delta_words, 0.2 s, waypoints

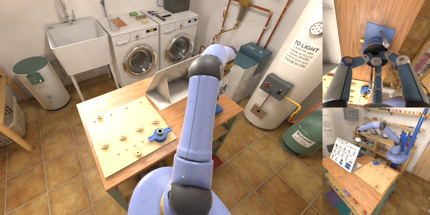R 293 619 641, -1 100 1, 28 1 -96, 20, tips 0 -18 146, 18 4 146, -13 13 146. Base. Head -29 49. Camera 755, 0 75 66, 100 0 0

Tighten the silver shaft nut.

R up 1 near 1 tipaway 0 open 6t500496500i503503500m496501500 B500500500
